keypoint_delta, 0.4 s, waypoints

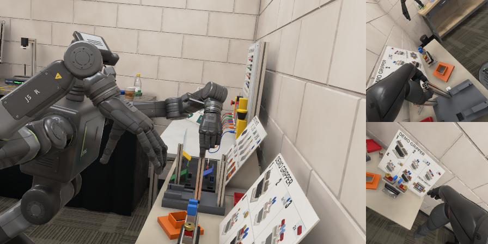R -83 228 652, 0 100 0, 99 0 -10, 96, tips 15 -12 123, 21 106 124, 4 106 125, -13 107 122, -28 104 102. L 98 321 1071, 0 100 0, 12 1 99, 6, tips 15 -32 124, 15 -62 125, 7 -45 63, -10 -42 56, -22 -41 51. Base. Camera 524, 2 20 98, 100 -10 0

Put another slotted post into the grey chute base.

R500500500500500500500500500 L500506499499500494500500506t501489497i502510496m500500500r500500500l501501501
